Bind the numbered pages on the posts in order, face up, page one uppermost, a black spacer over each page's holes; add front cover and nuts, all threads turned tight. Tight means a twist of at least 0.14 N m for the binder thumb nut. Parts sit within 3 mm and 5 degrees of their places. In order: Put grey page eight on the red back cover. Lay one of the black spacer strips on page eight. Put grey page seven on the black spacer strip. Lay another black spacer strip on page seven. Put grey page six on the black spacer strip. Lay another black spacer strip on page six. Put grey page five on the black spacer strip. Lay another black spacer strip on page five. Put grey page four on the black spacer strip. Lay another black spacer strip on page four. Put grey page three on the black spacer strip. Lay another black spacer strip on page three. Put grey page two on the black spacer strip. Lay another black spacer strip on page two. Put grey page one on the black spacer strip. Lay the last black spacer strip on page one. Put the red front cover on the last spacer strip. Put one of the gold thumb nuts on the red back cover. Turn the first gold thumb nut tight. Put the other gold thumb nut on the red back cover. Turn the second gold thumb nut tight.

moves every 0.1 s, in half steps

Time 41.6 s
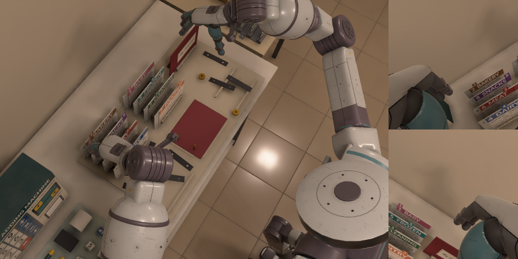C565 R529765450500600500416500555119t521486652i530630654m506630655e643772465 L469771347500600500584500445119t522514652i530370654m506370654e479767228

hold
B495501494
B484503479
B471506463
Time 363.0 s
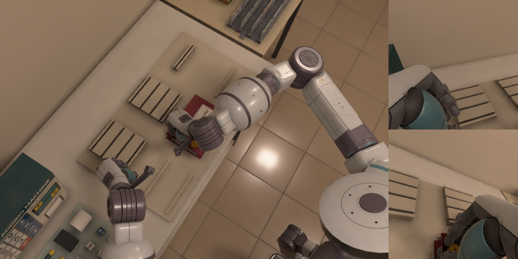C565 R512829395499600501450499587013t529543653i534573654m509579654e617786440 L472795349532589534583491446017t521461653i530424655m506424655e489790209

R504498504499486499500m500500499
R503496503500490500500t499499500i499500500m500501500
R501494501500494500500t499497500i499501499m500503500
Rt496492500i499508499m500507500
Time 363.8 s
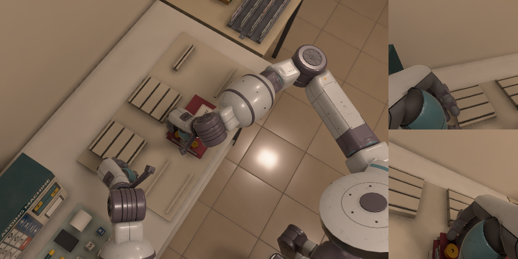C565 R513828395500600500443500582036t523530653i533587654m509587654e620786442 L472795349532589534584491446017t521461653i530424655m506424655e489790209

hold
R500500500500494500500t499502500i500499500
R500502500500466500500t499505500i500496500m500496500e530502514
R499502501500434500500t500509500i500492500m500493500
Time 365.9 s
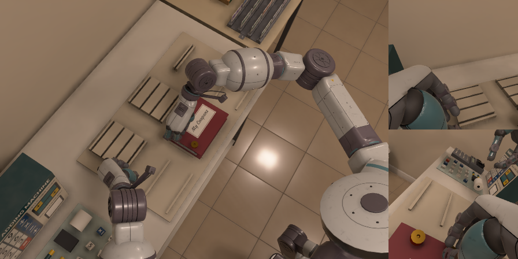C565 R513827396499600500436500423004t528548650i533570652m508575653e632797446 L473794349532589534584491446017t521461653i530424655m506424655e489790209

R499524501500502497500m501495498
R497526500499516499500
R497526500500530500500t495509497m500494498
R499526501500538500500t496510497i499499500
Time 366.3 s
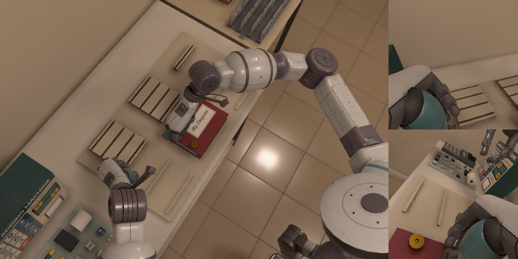C565 R513827396499600500426500433004t526548650i533569652m508576653e634796447 L473794349532589534584491446017t521461653i530424655m506424655e489790209

R499526501500542500500
R497526503500542500500m500493497e523490507
R496526504499542499500e519486506
R496526504499544499500
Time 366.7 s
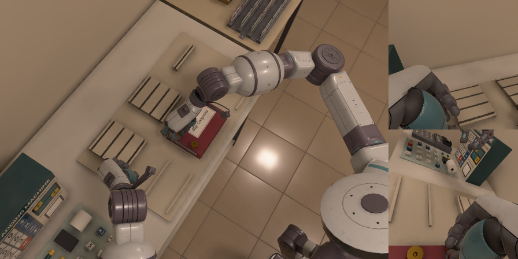C565 R513827395500600500409500458004t522548650i532569652m509577653e639793448 L473794348531589534584491446017t521461653i530424655m506424655e489790209

R496526504500544500500
R499526504501542499500
R499526504501542499500
R497526506500530500500
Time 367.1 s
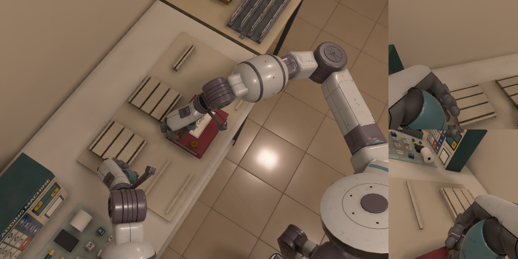C565 R513827395500600500401500486004t519549650i532569652m509577654e640790449 L472794348532589534584491446017t521461653i530424655m506424655e489790209

hold
hold
hold
R499514507500494497500t504508498
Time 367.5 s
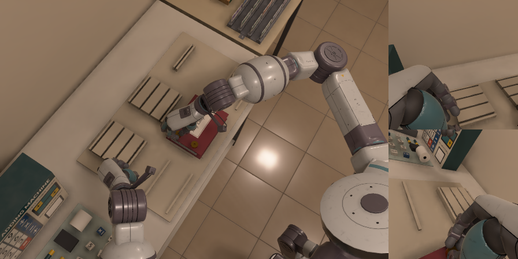C565 R513827395499600500401499488004t519549650i532569652m509577654e640790449 L473794349531589534584491446017t521461653i530424655m506424655e489790209

R499504507500488497500t504503499i500503501m500495498
R497502506500486500500t502492502i501510502m500502500
R499498504500486500500t501483503i501515502m500508501
R500496503500490500500t500481503i501514502m500510501e500494500
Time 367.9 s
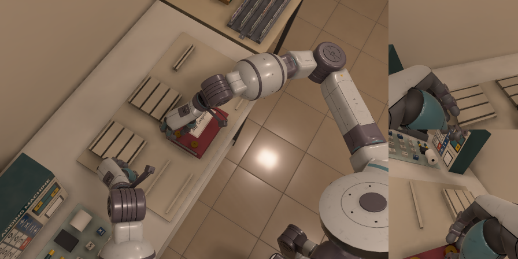C565 R513827396500600500403500477023t522539652i533581654m509582654e640790449 L472795349532589534583491446017t521461653i530424655m506424655e489790209

R501496501500494500500t499483502
R500494500t500494500
R500494500t500499500
hold
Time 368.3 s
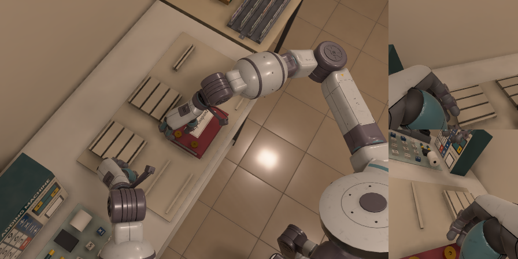C565 R513826396500600500403500476037t521529653i533586655m509586654e640789449 L472795349532589534584491446017t521461653i530424655m506424655e489790209

R500500500
R500510500
R500518500
R500516500
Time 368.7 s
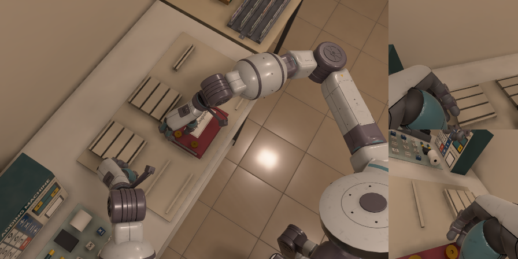C565 R513828396500600500403500476037t521529653i533586655m509586654e640790449 L472795349532589534584491446017t521461653i530424655m506424655e489790209

hold
hold
hold
R500504503t500504500i500496500m500497500
R500508503t500507500i500492500m500494500
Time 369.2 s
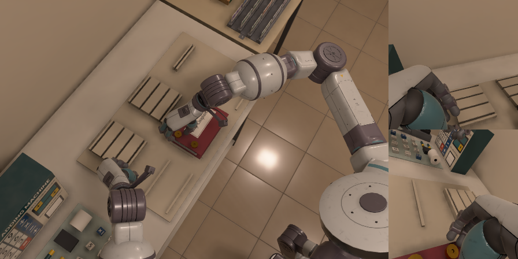C565 R513829396500600500403500476033t522531653i533584655m509585654e640791449 L472795349532589534584491446017t521461653i530424655m506424655e489790209

Rt500510500i500490500m500491500
R500502500t500506500i500494500m500496500
Ri500498500m500495500
Rt500499500i500498499m500499500
Rt501510497i499493498m500496498
Rt502521493i498488496m499492496
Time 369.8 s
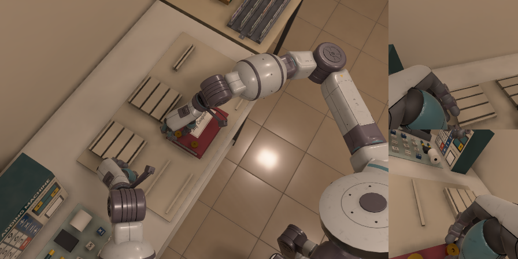C565 R513829396500600500403500476018t522538653i534577655m509577654e640791449 L472795349532589534584491446017t521461653i530424655m506424655e489790209

Rt502522493i498488496m499491496
Rt502522493i498487496m499491497
Rm500490497
Rt502522493
R500502500m500491496
R500504500t502521493
R500506500t502519493i498488496m500492496
R500508500500502500500t502519494
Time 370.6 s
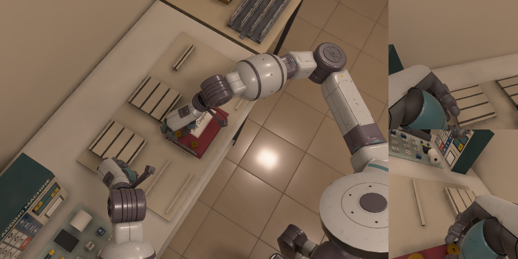C565 R513829396500600500403500476015t522540652i534576655m509576654e640791449 L472795349532589534584491446017t521461653i530424655m506424655e489790209

R500510500500512500500t502518494i498489497m499493497
R500512500500522500500t502519494
R500512500500532500500m499492497
R499512501500540500500e496488499
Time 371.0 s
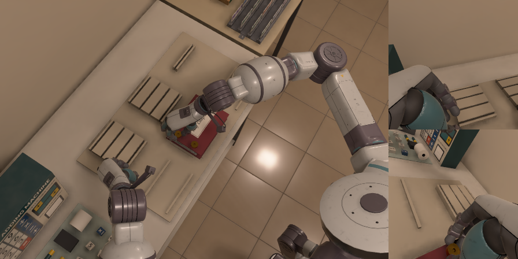C565 R513829396499600500400499494015t518541652i534575655m508577654e640791449 L472795349532589534584491446017t521461653i530424655m506424655e489790209

R499512501501542499500
R500512503501542499500t507517495
R499512504501544499500
R499512504501544499500t511517495i498491496
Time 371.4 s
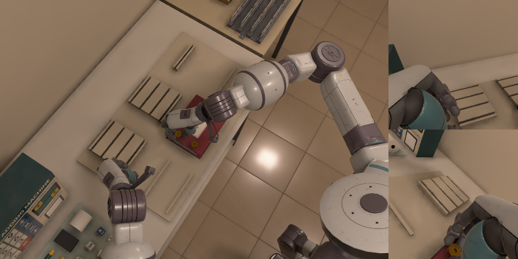C565 R513829395500600499403500523015t514541652i535574655m508579654e638788448 L472795349532589534584491446017t521461653i530424655m506424655e489790209

R500512506501546499500t513516496i497492497
R500512506501546499500e474490493
R502512507501546499500t508518494i497492497m500487495
R500512506503542500500t507519494
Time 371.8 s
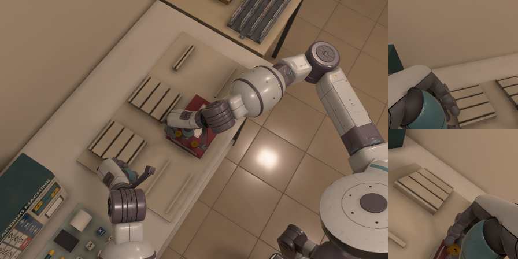C565 R512829395499600499414500552014t520541652i534572654m509579654e632786447 L472795349532589534584491446017t521461653i530424655m506424655e489790209

R500512506501528499500t507520494i498492497m500487495
R503512506501512499500
R503512506
hold
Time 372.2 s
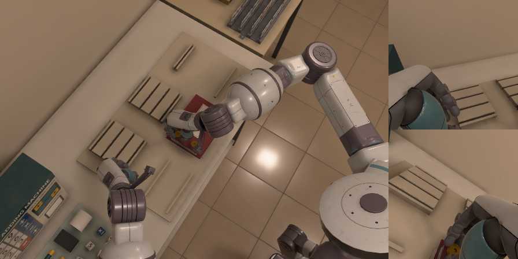C565 R512829395499600500418500558014t520541652i534572653m509579654e629786446 L472795349532589534584491446017t521461653i530424655m506424655e489790209

R503512506501504499500
R503512506501518499500
R503512506500530500500
R502512507500524500500
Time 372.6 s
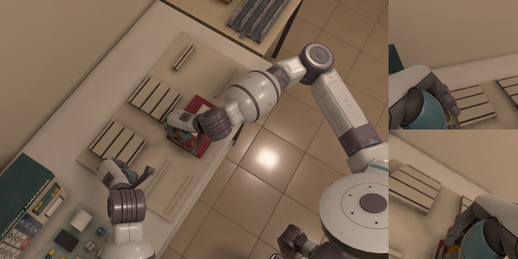C565 R512829395499600500426499567012t524542652i534570653m509579654e626786444 L472795348532589534584491446017t521461653i530424655m506424655e489790209

R505512507t503517495i498495499m499488496
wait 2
R506510508t502512497i499497499m499491497
R506508508t501504499i500499499m500497499
R506506508t500499500i500501500m501500500
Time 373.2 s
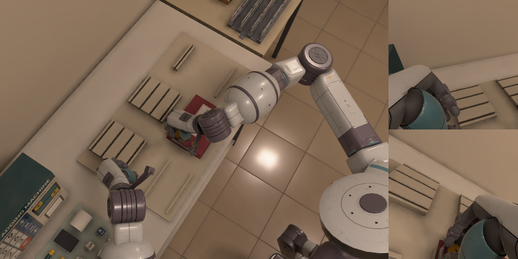C565 R512829395499600500427499568013t524542653i534571654m509580655e625786444 L472795349532589534584491446017t521461653i530424655m506424655e489790209

R505502507m500501500
R505500507t499499500i499500500e504492501
R503498506m500501500
R502494504t499498499i500502499m500503500
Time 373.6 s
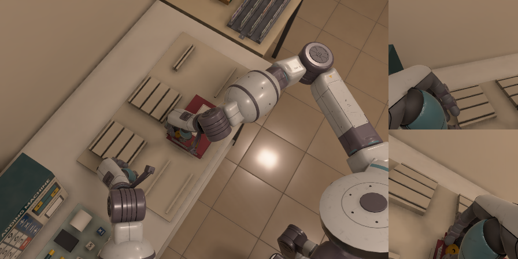C565 R512829395500600500428500569019t525539653i534575655m509581655e626785444 L472795349532589534583491446017t521461653i530424655m506424655e489790209

R503492503t498494499i500508499m500506500
Rt497490500i500513500m500507500
R501496501i499512500m500504500
Rt498496501i499505501m500501500
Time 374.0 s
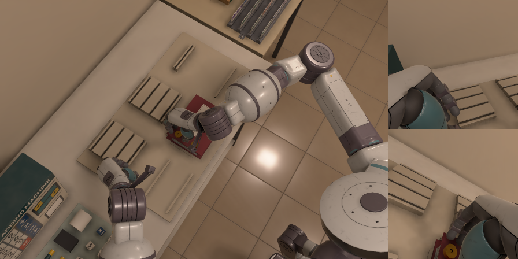C565 R513828396500600500428500569037t522530653i534587654m509588655e626784444 L472795349532589534583491446017t521461653i530424655m506424655e489790209

R499500499i500500501m500498500
hold
Rt500501500
R500498500t500497500i500503500m500504500
R500492500t500493500i500507500m500507500
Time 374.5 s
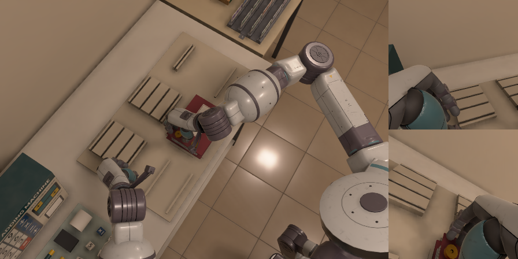C565 R513828396500600500428500569038t522529653i534587655m509587655e626784444 L472795349532589534584491446017t521461653i530424655m506424655e489790209

R500478500t500490500i500509500m500510500
R501456501t500489500i500510500m500510500
R518442510t500490500i500510500m500510500e519466506
R542440528t500493500
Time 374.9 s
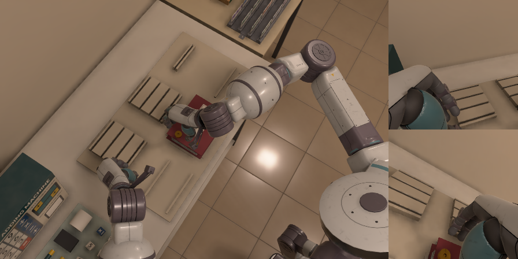C565 R514819396500600500428500569063t521516653i534600655m509600655e627780444 L472795349532589534584491446017t521461653i530424655m506424655e489790209

R566446543
R579456550
R583464554e595490524
R582466553e596488519
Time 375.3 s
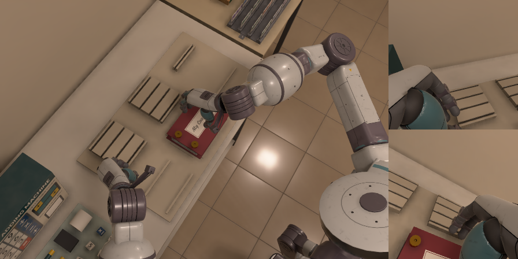C565 R530809406499600500428499569070t521513653i534603655m509603655e645777449 L472795349532589534583491446017t521461653i530424655m506424655e489790209

R582466553e596488514
R583466551e598492511
R582466553e597494507
R582468553e595498502
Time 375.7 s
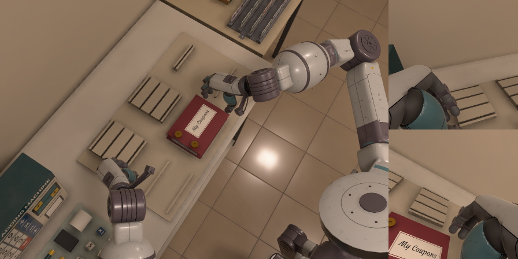C565 R547802417499600501428499569070t521513653i534603655m509603655e666775452 L472795349532589534584491446017t521461653i530424655m506424655e489791209

R570472545e582498499
R554478536e561496496
R534486522
R513494509
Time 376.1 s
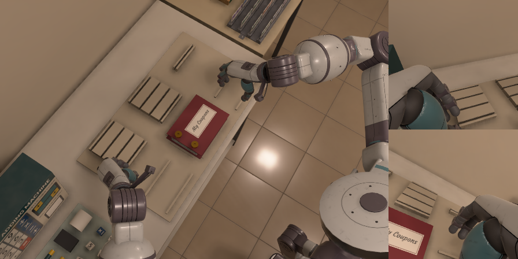C565 R560797425499600500428499569070t521513653i534603655m509603655e681775452 L472795349532589534584491446017t521461653i530424655m506424655e489790209

hold
hold
hold
hold
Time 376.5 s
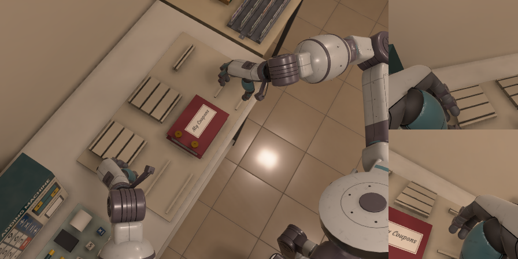C565 R560797425500600500428500569070t521513653i534603655m509603655e681775452 L472795349532589534584491446017t521461653i530424655m506424655e489790209

hold
hold
hold
hold
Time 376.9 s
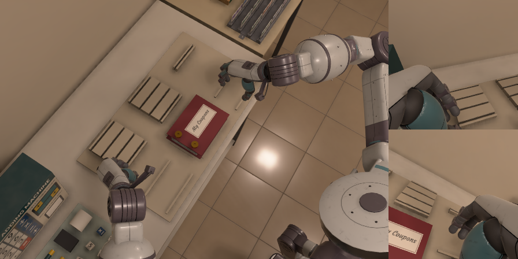C565 R560797425500600500428500569070t521513653i534603655m509603655e681775451 L472795349532589534584491446017t521461653i530424655m506424655e489790209

hold
hold
hold
hold
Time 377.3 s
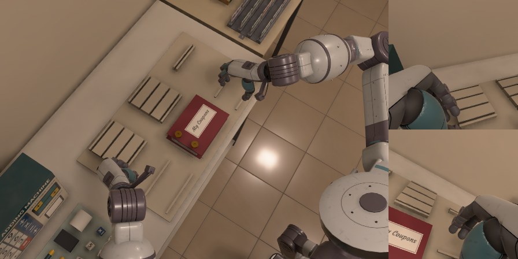C565 R560797425500600500428500569070t521513653i534603655m509603655e681775451 L472795349532589534584491446017t521461653i530424655m506424655e489790209

done
